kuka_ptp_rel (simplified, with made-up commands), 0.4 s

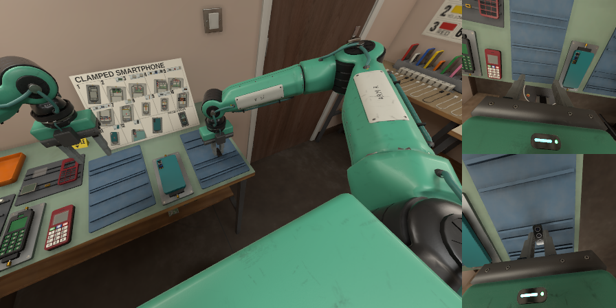R joints 101 41 -114 107 -86 72 -116, 560 -191 53, 0 0 -100, -1 -100 0, 18. L joints 95 39 -84 103 -85 98 -116, 574 168 193, 0 0 -100, 0 -100 0, 58. Torso joints 582. Base. Camera 126 -35 551, 60 -29 -75, -44 -90 0

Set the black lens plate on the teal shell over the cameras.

R: PTP_REL {A1 -1.04, A2 -13.32, A3 2.50, A4 -8.22, A5 3.06, A6 0.56, A7 4.76}
R: GRIP(12.2)
L: PTP_REL {A1 0.12, A2 0.01, A3 0.07, A4 0.07, A5 0.11, A6 0.11, A7 0.08}
SET_torso({t1 -1.2})
